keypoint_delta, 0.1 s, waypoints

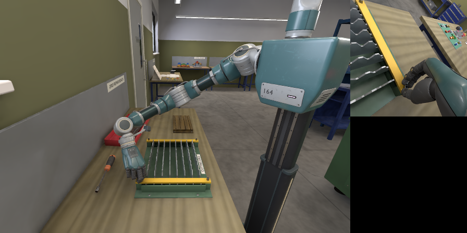R -142 494 528, -1 100 1, 57 2 -82, 5, tips 15 36 125, 24 56 125, 6 58 125, -10 40 66, -22 39 59. Base. Camera 553, 1 38 93, 100 -2 0

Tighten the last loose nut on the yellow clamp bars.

R501500499502501496496501505t500502499i500497500m500496500r500500500l500500500 B500499500
